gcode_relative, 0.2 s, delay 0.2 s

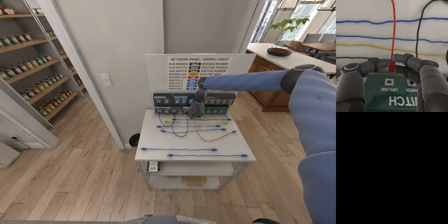R 865 -244 84, 9 2 -100, -1 100 2, 7, tips 0 -17 158, 15 9 160, -15 16 160. Base. Head 0 42. Camera 143 -7 808, 74 0 -67, 0 -100 0

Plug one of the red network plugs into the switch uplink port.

G91 G1 X-0.4 Y-0.1 Z0.4 A0.0 B0.0 C0.0 S0.0
